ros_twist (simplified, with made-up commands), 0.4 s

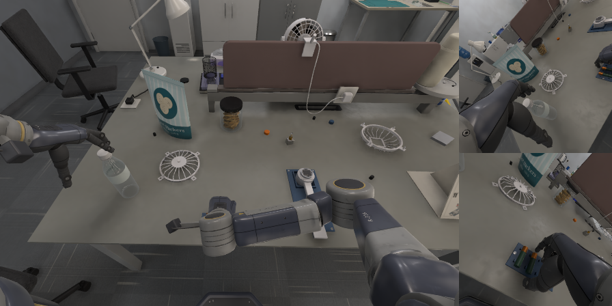R 370 39 20, 0 0 -100, 100 -1 0, 42, tips 15 8 125, 15 86 125, 6 43 74, -10 40 66, -22 39 60. L 408 338 254, 0 0 -100, -91 42 0, 96, tips 15 12 123, 21 -106 124, 4 -106 125, -13 -107 122, -28 -104 102. Base. Head 0 48. Camera 112 2 626, 67 0 -75, 0 -100 0

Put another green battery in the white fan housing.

right_twist: {linear: {x: 0.000, y: 0.001, z: 0.000}, angular: {x: 0.00, y: 0.00, z: 0.00}}
right_gripper: {position: 0.035}
right_thumb: {thumb_x: 0.000, thumb_y: 0.002, thumb_z: 0.000}
right_index: {index_x: 0.000, index_y: -0.005, index_z: 0.000}
right_middle: {middle_x: 0.000, middle_y: 0.000, middle_z: 0.000}
right_ring: {ring_x: 0.000, ring_y: 0.000, ring_z: 0.000}
right_little: {little_x: 0.000, little_y: 0.000, little_z: 0.000}
left_twist: {linear: {x: 0.000, y: 0.000, z: 0.000}, angular: {x: 0.00, y: 0.00, z: 0.00}}
left_gripper: {position: 0.096}
left_thumb: {thumb_x: 0.000, thumb_y: 0.000, thumb_z: 0.000}
left_index: {index_x: 0.000, index_y: 0.000, index_z: 0.000}
left_middle: {middle_x: 0.000, middle_y: 0.000, middle_z: 0.000}
left_ring: {ring_x: 0.000, ring_y: 0.000, ring_z: 0.000}
left_little: {little_x: 0.000, little_y: 0.000, little_z: 0.000}
cmd_vel: {linear: {x: 0.000, y: 0.000}, angular: {z: 0.000}}
head: {pan: 0.00, tilt: 0.00}
